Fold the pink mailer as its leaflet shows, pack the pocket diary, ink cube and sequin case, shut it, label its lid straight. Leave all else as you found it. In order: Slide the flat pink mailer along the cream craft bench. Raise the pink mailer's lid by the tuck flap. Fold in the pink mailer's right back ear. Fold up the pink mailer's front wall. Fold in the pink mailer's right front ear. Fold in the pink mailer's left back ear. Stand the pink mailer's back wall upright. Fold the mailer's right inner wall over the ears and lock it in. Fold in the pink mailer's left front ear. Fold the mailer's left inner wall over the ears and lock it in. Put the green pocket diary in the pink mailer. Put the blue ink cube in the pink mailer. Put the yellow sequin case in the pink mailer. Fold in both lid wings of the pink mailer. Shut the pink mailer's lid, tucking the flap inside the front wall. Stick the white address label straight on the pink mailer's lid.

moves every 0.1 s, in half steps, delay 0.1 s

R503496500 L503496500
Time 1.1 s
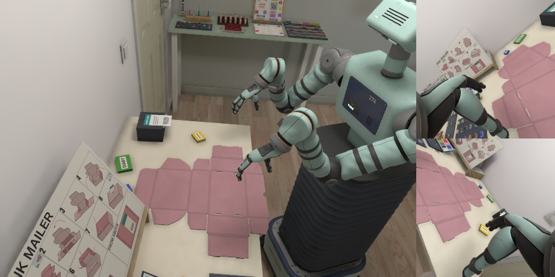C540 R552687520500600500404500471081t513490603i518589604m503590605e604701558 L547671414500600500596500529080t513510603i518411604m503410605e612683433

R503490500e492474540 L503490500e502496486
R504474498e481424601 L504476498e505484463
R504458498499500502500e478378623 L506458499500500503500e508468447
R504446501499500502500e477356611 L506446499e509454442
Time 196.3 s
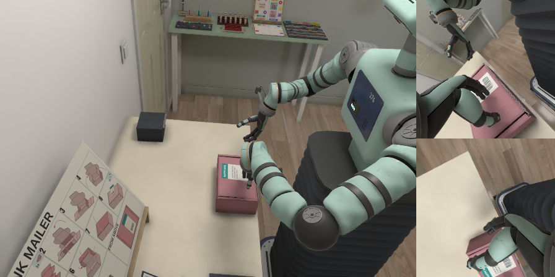C540 R547693490415547476547588506062t513502605i518577605m504577605e619670548 L545698427500600490503491400040t513487604i518434605m503434605e571638340

L474488413512486502500
L479490425510488501500
L485492443507490501500
L493494471503494500500
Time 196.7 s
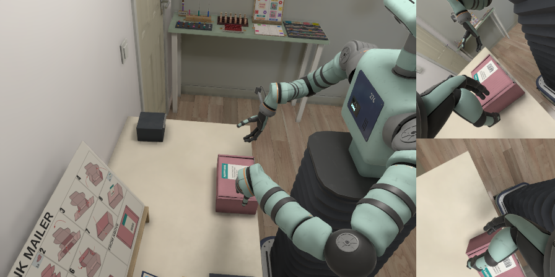C540 R547692490415547476547588506062t513502605i518577605m504577605e619670548 L540697411500600498511499401040t513487604i518434605m503434605e579636329

L499496492
hold
hold
hold
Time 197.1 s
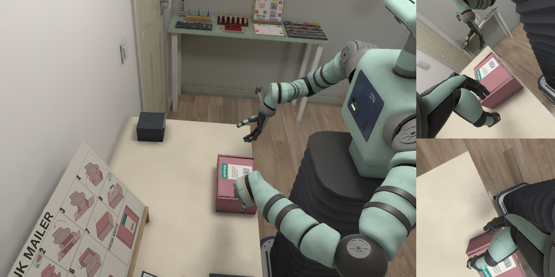C540 R547693490415547476547588506062t513502605i518577605m504577605e619670548 L539696407500600500514500401040t513487604i518434605m503434605e581635327

hold
hold
L503498503
hold
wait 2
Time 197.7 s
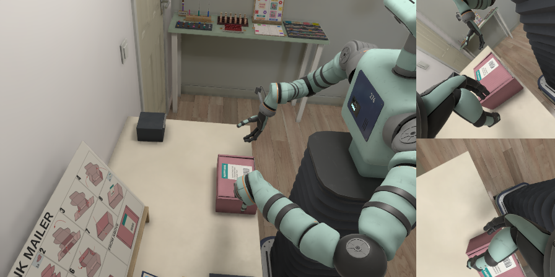C540 R547693490415547476547588506062t513502605i518577605m504577605e619670548 L539696408500600500514500401040t513487604i518434605m503434605e581635327

L498502527497504500500
L494506560492510501500
L489510585487514500500
L486512601487516500500
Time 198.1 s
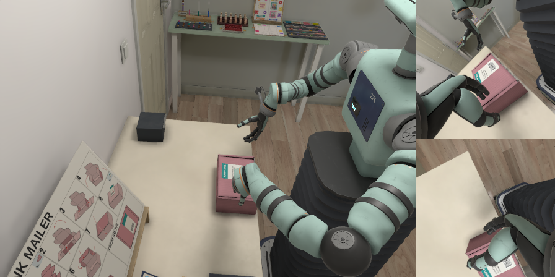C540 R547692489415547476547588506062t513502605i518577605m504577605e619670548 L538698416500600496509496400039t513487604i518434605m503434605e576636332

L487512609486516501500
L490510606486516501500
L491510592487516500500
L494510573489512501500
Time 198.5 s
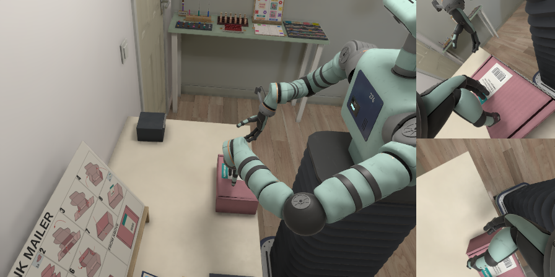C540 R547693490415547476547588506062t513502605i518577605m504577605e619670548 L535701439500599485496485401039t513487604i518434605m503434605e563639355

L495512543495508503500
L499514517
L500518503
L498518499
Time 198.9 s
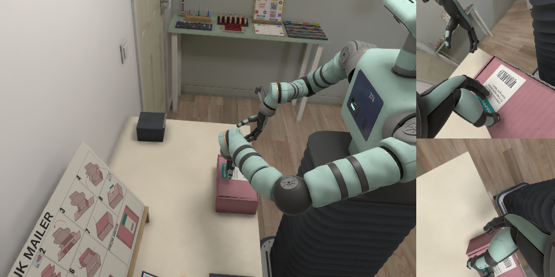C540 R547693490415547476547588506062t513502605i518577605m504577605e619670548 L534705447498598481491481402040t513487604i518434605m503434605e560641368

L494510498500500500500
L490506497
L485506496m500499501
L483506496
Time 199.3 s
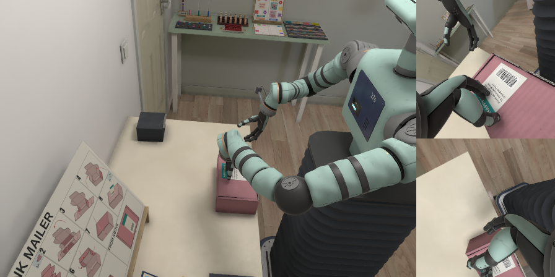C540 R547692490415547476546588506062t513502605i518577605m504577605e619670548 L532706448498598482491482402038t513487604i518436605m504436604e560642370

L485506496m500498501
L488506495i499497500
L492506494
L494504495i498496501m499497502
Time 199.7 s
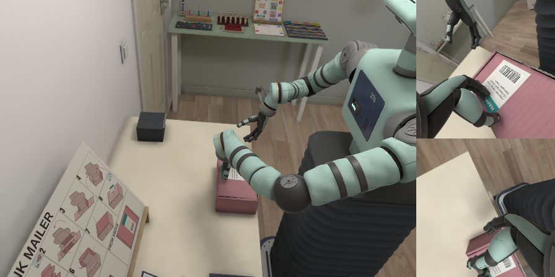C540 R547693490415547476547588506062t513502605i518577605m504577605e619670547 L530706448498598482491482402037t513486604i518436605m504436605e560642371

L497490495m499497502
L498474493i499496501
L500466484500496500500i500499500
L504468467504494501500i501501499m500501499
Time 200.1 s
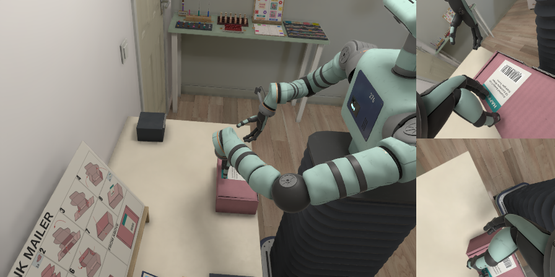C540 R547693490415547476547588506062t513502605i518577605m504577605e619670548 L529703447498598481492481402041t513486604i517433606m503433606e559641370

L506476440508490499500i501502500
L507484414511488499500
L506488403513486500500i500501500e537492403
L504488399513484500500
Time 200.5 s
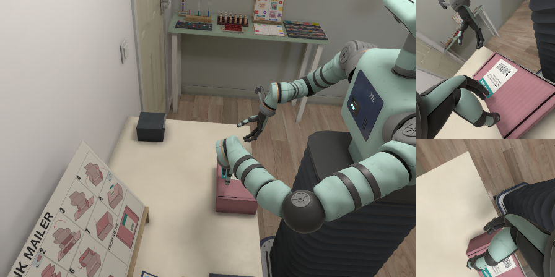C540 R547693490415547476547588506062t513502605i518577605m504577605e619670548 L530699433499599488500488401039t513486604i518434606m503434605e563639356

L502490400513484500500
L504490407511486499500
L504490420510488501500
L503492440508492499500
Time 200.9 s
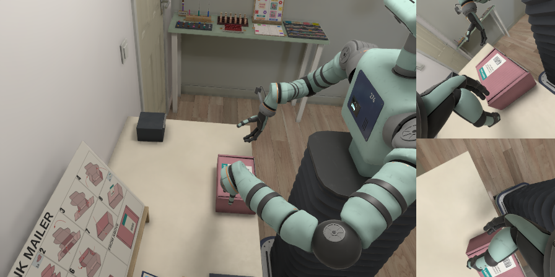C540 R547693490415547476547588506062t513502605i518577605m504577605e619670548 L530697410499600498512498401039t513486604i518435605m503434605e576636333

L504494467504496498500
hold
L502498501
hold
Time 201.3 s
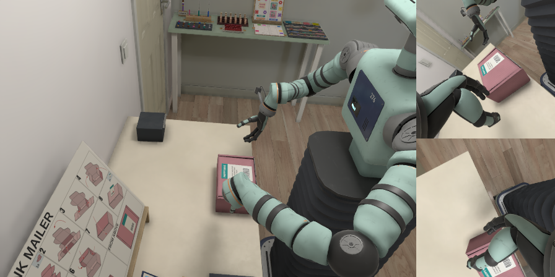C540 R547693490415547476547588506062t513502605i518577605m504577605e619670548 L530696406500600500514500401039t513486604i518435605m503434605e579636330

hold
hold
hold
hold
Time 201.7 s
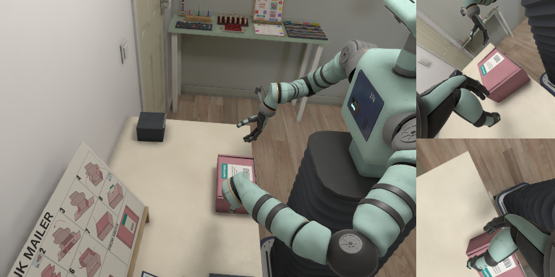C540 R547693490415547476547588506062t513502605i518577605m504577605e619670547 L530696406500600500514500401039t513486604i518435605m503434605e579636330

hold
hold
hold
hold
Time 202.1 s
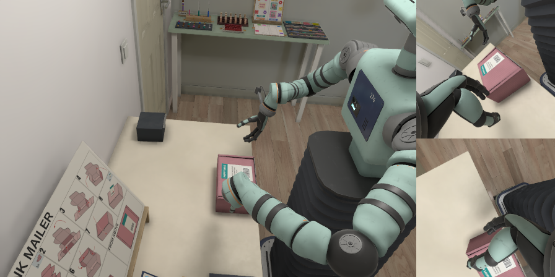C540 R547693490415547476547588506062t513502605i518577605m504577605e619670547 L530696406500600500514500401039t513486604i518435605m503434605e579636330

done
